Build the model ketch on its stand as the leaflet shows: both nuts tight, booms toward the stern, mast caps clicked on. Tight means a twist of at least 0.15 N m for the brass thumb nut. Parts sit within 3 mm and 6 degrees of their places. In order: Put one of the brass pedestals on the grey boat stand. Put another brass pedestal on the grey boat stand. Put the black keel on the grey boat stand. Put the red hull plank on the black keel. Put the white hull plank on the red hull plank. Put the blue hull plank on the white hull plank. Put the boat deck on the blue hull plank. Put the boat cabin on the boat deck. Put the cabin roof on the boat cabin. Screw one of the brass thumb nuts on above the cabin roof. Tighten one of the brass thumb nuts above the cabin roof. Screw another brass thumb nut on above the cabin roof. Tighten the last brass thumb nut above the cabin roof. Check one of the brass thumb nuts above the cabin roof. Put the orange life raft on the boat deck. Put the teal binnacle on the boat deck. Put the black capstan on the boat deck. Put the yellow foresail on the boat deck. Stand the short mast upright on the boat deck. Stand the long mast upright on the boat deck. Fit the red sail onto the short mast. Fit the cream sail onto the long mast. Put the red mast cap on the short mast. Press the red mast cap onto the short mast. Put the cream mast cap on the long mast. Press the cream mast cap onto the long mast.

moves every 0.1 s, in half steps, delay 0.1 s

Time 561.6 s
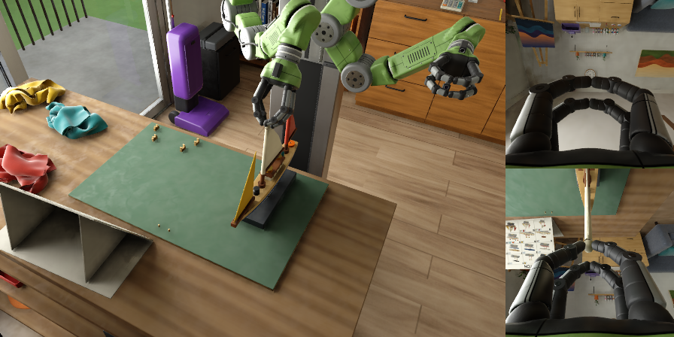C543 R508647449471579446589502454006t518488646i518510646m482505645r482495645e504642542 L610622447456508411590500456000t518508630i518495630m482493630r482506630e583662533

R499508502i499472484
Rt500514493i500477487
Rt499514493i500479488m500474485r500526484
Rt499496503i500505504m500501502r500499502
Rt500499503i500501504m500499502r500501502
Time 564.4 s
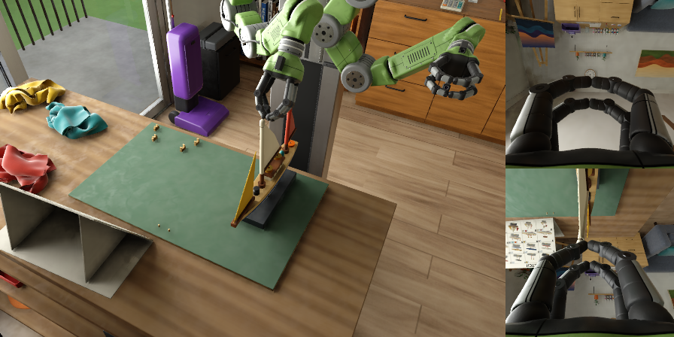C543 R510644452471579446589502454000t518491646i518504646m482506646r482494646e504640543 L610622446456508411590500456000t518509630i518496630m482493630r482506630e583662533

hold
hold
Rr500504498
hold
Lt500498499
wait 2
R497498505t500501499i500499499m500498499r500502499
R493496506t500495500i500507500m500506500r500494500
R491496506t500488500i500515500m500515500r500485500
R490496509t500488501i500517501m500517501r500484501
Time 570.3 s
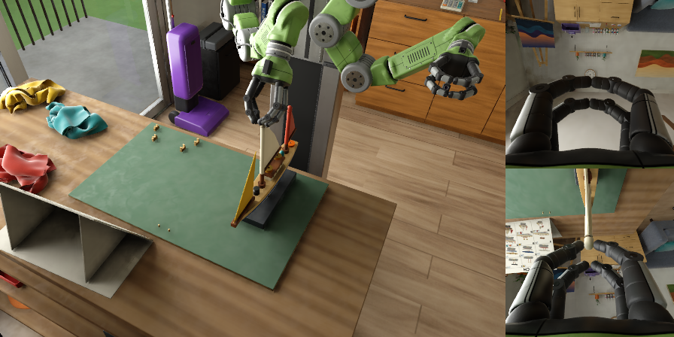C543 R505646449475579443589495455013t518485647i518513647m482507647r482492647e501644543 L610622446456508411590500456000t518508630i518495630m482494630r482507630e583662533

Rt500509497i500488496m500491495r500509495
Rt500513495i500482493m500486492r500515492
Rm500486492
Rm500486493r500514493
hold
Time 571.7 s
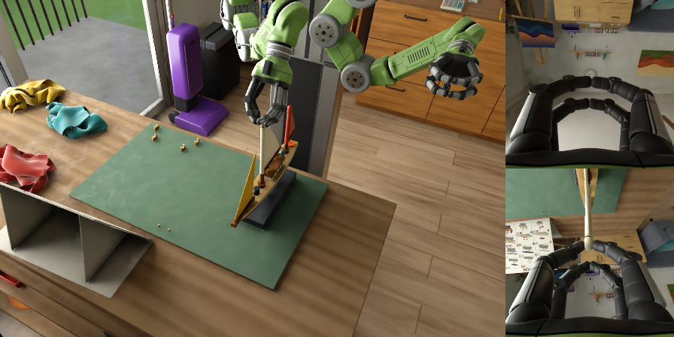C543 R505647449475578443589495455008t518487646i518511646m482505645r482495645e501644543 L610622446456508411590500456000t518509630i518496630m482493630r482506630e583662533

R499508502
hold
hold
R499510502t501521489i500470483m500474483r500527483
Rt501522489m500473483r500528482
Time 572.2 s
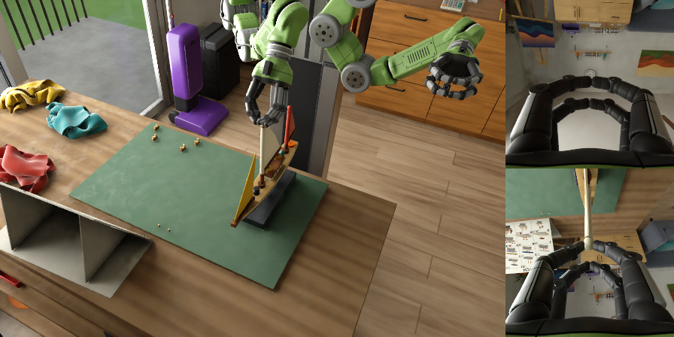C543 R505647449475578443589495455007t518488646i518511646m482505645r482495645e501644543 L610622446456508411590500456000t518509630i518496630m482493630r482506630e583662533

R499512502
R499514502t500522489i500469483 Lt500498499
hold
hold
hold
hold
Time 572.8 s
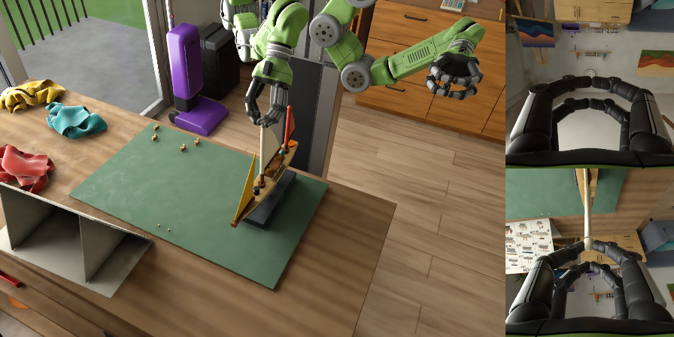C543 R505647450475578443589495455007t518488646i518511646m482505645r482495645e501644544 L610622447456508411590500456000t518508630i518495630m482493630r482506630e583662533

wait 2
R498506500t501520490i499472485m500475485r500526484
R498502500t501519491i499473486m500477486r500524486
R498498500t501518491i499475487m500478487r500523486
R499496502t500517492i499475488m500479488r500522487
R499494504i499476488r500521488
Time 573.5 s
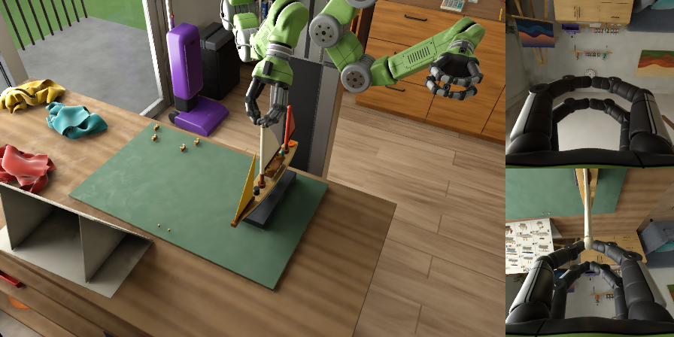C543 R505647449475579443589495455007t518487646i518511646m482505645r482495645e501644543 L610622446456508411590500456000t518508630i518495630m482493630r482506630e583662533

R499492504t500512495i499483493m500486493r500514493
R499492504t500507497i499489496m500492497r500508496
Ri499489496
Ri499489495
Ri499489496m500492496 Lt500499499
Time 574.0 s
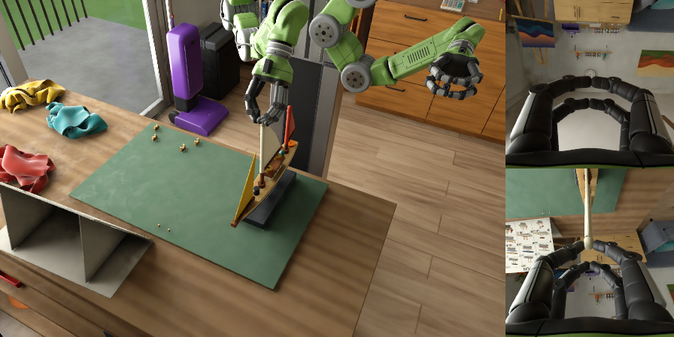C543 R505646450475579443589495455009t518487646i518512647m482506646r482494646e501643543 L610622446456508411590500456000t518508630i518495630m482493630r482506630e583662533

hold
hold
hold
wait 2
R502498501500502502500
R504500499
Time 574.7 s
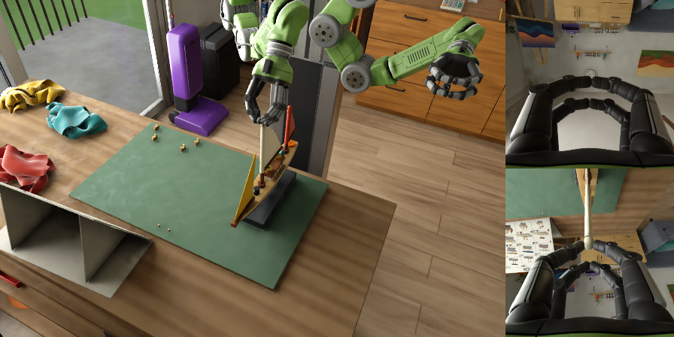C543 R505646449474579444589496454009t518487646i518512647m482506645r482494646e501643543 L610622446456508411590500456000t518509630i518496630m482493630r482506630e583662533

R506502499503502503500
R506502499
R506502499500500502500
hold
R500502502 Lt500498499
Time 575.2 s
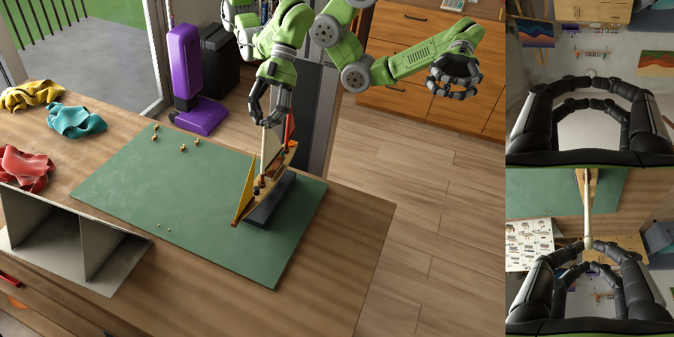C543 R506647448473579445588498453009t518487646i518512647m482506645r482494646e502642542 L610622446456508411590500456000t518509630i518495630m482493630r482506630e583662533

Ri499489495
Ri499489495
Ri499489495
Ri499489495
Ri499489496
Ri499489496
Ri499489496
Ri499489496
Ri499489496
Ri499489496
Ri499489495
Ri498489495
Rt500504499i499494498m500496498r500504498 Lt500499499
Rt500501500i500500501m500499500r500501500
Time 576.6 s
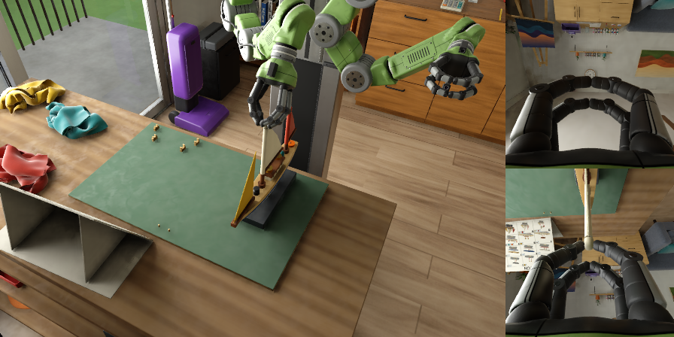C543 R507647448473579445589498454010t518486647i518513647m482506646r482493646e502642542 L610622446456508411590500456000t518509630i518495630m482493630r482506630e583662533

Rt500499500i500501500m500501500r500499500
Rt500498500i500501500m500502500r500499500
Rt500498500i500502500m500502500r500498500
Rt500497500i500503500m500503500r500497500
Rt500493500i500507500m500512500r500488500
Rt500495500
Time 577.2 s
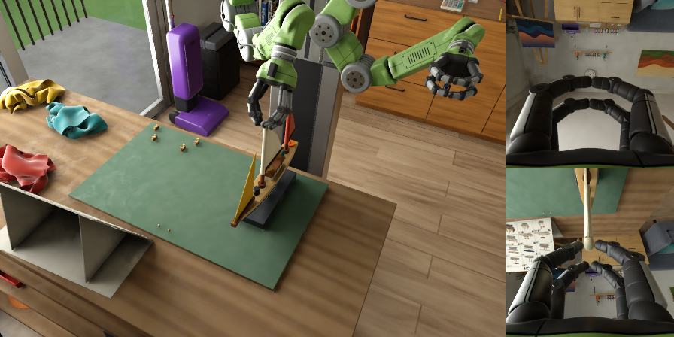C543 R506647448473579445589498454019t518482647i518517647m482511646r482488646e502643542 L610622446456508411590500456000t518509630i518496630m482493630r482506630e583662533

Rt500498500m500509501r500491501
hold
hold
Rm500501500r500499500
hold
hold
Lt500498499
Lr500499499
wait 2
R499476504 Lr500498499
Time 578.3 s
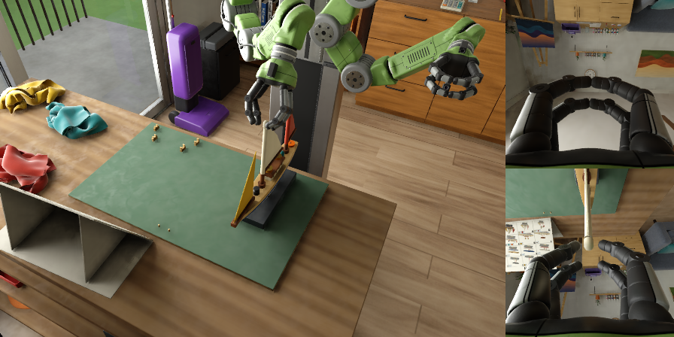C543 R506646448473579445589498454025t518479647i518521647m482521647r482479647e502643542 L610622446456508411590500456000t518508630i518495630m482494630r482507630e583662533

R497452505
R490440509500494500500
R479444515502486501500
R455468534502468501500
R432494550504452501500
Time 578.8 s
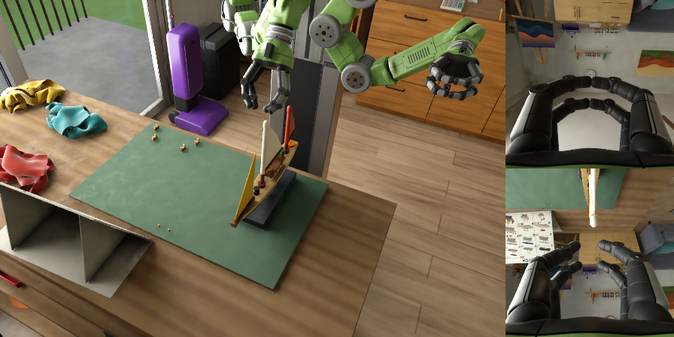C543 R502635451479579443594499465025t518479647i518521647m482521647r482479647e499638542 L610622446456508411590501456000t518508630i518495630m482494630r482507630e583662533

R420514559504446501500
R418530559504444501500
R419546557504442501500e444530559
R421556556506440501500e454522556
R421564556506442501500e462520548
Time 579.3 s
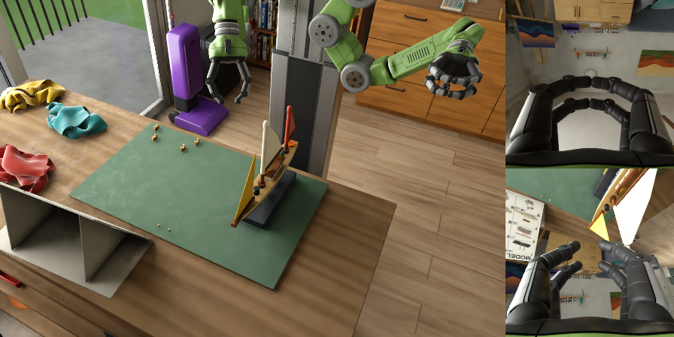C543 R481644467511581443598500519025t518479647i518521647m482521647r482479647e484646558 L610622446456508411590500456000t518508630i518495630m482494630r482507630e583662533

R423572554504444501500e470516538
R424580553504444501500e477506530 Lr500497499e498500500
R428580550504448501500
R439574544504454501500
R451560535502464501500
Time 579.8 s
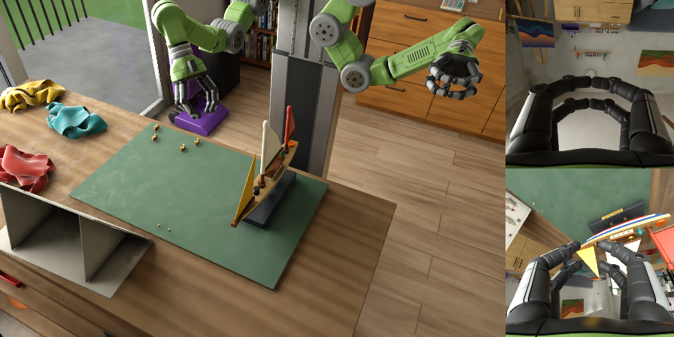C543 R462665480536583458577498563025t518479647i518521647m482521647r482479647e477647565 L610622446456508411590500456000t518508630i518495630m482493630r482506630e583662533

R467544525503474503500
R480528517503484503500
R490512509500492502500
hold
Lr500498499
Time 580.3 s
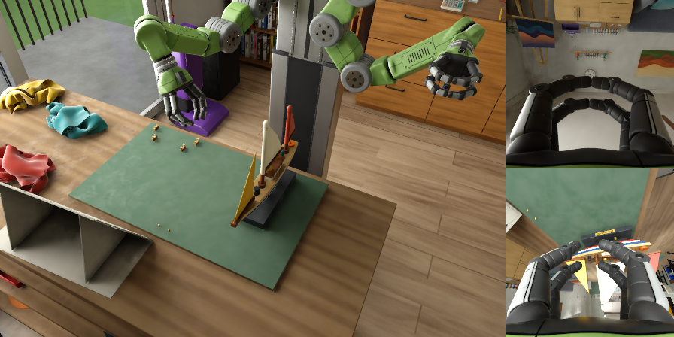C543 R457672484541584464568499574025t518479647i518521647m482521647r482479647e475647564 L610622446456508411590500456000t518508630i518495630m482493630r482506630e583662533

hold
R500500502
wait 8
R500500502
hold
hold
R500498502
hold
Lt500499500
hold
Lt500499499
hold
hold
Lt500504500i500495500m500495500r500505500
Lt500513502i500484501m500484501r500517501
Lt500519501i500477501m500477501r500523501
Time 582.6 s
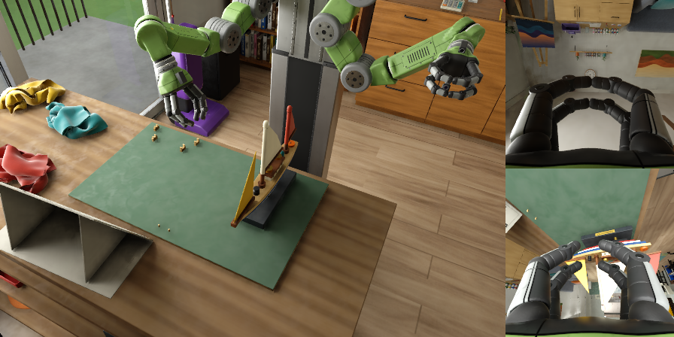C543 R457672484541584464568499573025t518479647i518521647m482521647r482479647e475647564 L610622446456508411590500456002t518511630i518493630m482491630r482509630e583662533

Lt500516500i500480500
Lt500508500i500489500
Lt500502500m500497500
Li500499500r500501500
Lr500499500
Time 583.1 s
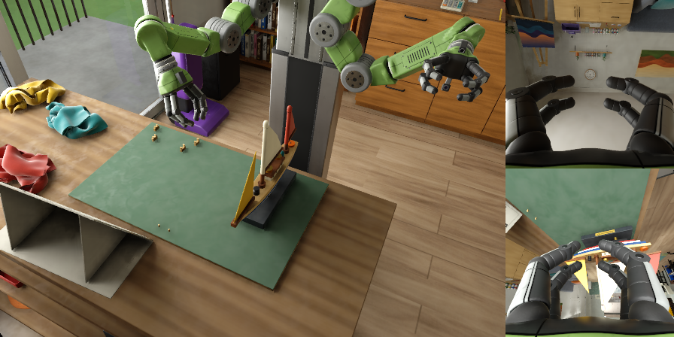C543 R457672484541584464568499573025t518479647i518521647m482521647r482479647e475647564 L610622446456508411590500456041t518529631i518472631m482470631r482530631e583662533

hold
Lm500501500
hold
Lt500499500m500501500r500499500
L499498504
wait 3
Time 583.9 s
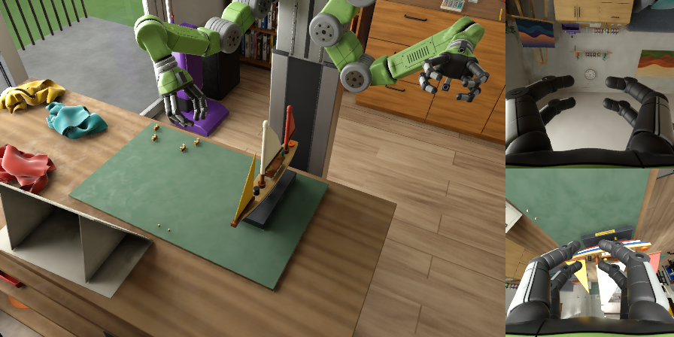C543 R457672484541584464568499573025t518479647i518521647m482521647r482479647e475647564 L610622447456508411590500456040t518528631i518472631m482471631r482528631e583662533

hold
hold
hold
hold
hold
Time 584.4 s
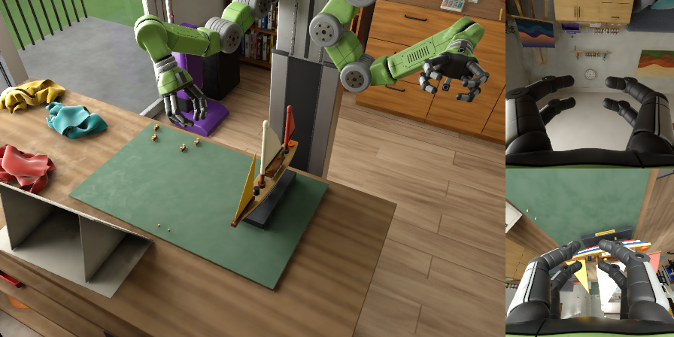C543 R457672484541584464568499573025t518479647i518521647m482521647r482479647e475647564 L610622447456508411590500456040t518528631i518472631m482471631r482528631e583662533

done
